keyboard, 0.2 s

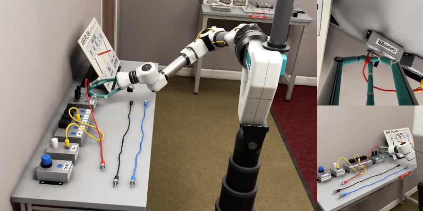R -264 813 1617, -93 37 3, -5 -3 -100, 7, tips 0 -19 198, 4 3 198, -4 4 198. Base. Camera 894, 3 47 88, 100 -7 0

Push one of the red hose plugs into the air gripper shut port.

> f4 l1
